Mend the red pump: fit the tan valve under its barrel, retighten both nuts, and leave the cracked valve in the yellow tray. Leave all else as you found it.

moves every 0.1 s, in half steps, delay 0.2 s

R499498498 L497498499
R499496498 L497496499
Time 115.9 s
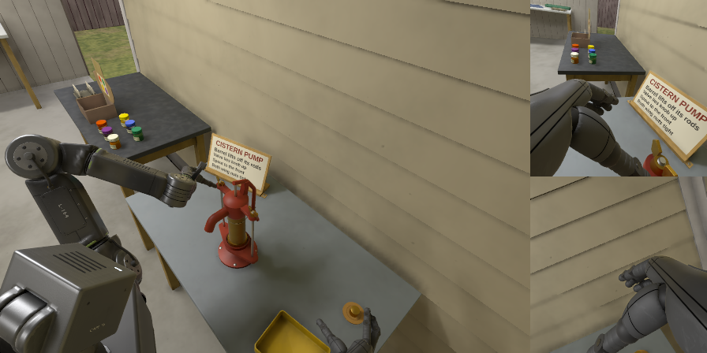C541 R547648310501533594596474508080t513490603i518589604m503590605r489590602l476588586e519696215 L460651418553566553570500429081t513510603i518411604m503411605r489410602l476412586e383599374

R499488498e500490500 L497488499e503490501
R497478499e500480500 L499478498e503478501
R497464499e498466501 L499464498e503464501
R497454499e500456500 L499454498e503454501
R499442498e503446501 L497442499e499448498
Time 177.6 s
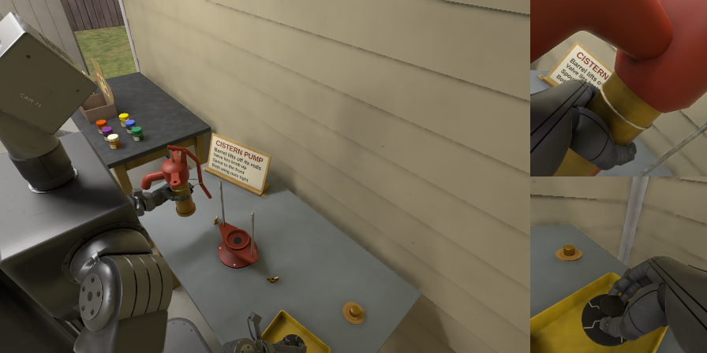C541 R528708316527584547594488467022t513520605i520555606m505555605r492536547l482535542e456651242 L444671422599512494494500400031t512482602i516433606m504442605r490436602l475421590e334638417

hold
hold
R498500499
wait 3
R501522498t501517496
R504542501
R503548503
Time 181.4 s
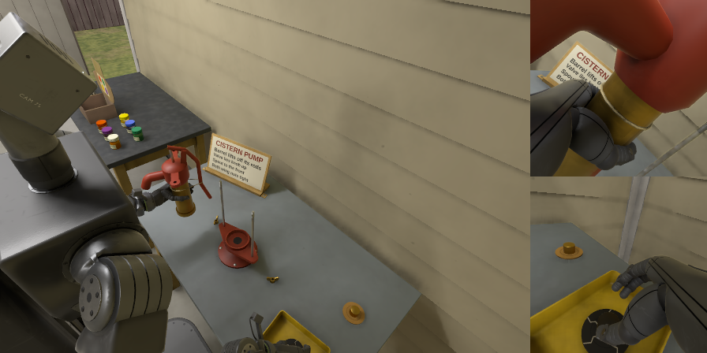C541 R530707317527584546594488467044t512511605i520567605m505567605r492534555l482533550e458652243 L444671422599512494494500400031t512482602i516433606m504442605r490436602l475421590e334638417

R599488559500494500500
R615504567500494500500e599534565
R621510573503494500500e600532576
R623512574503494500500e597528584
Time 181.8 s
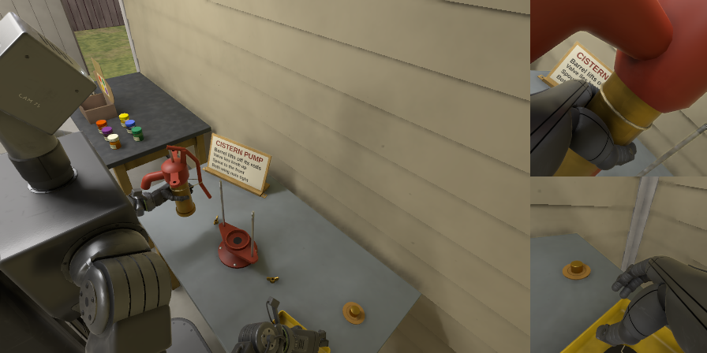C541 R541703324526584547594488469044t512511605i520567605m505567605r492534555l482533550e467654246 L444671422599512494494500400031t512482602i516433606m504442605r490436602l475421590e334638417

R623512574501494498500e594522591
R623510574500494500500
R603508560500494500500
R564504539
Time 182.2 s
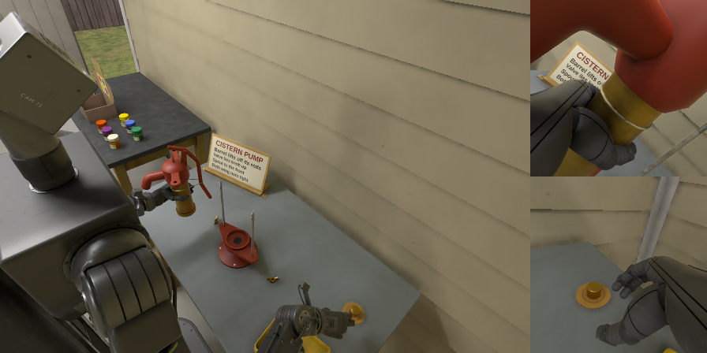C541 R564706339524584548595488472044t512511605i520567605m505567605r492534555l482533550e487659263 L444671422599512494494500400031t512482602i516433606m504442605r490436602l475421590e334638417

hold
hold
hold
hold
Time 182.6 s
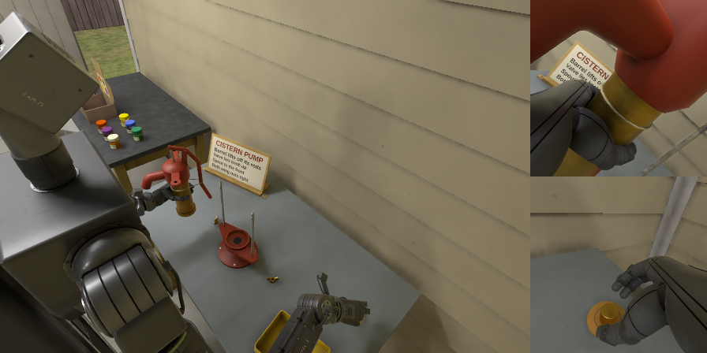C541 R573706344523584549596489474044t512511605i520567605m505567605r492534555l482533550e493660270 L444671422599512494494500400031t512482602i516433606m504442605r490436602l475421590e334638417

R520520498
R538538497
R542550498
R534550496
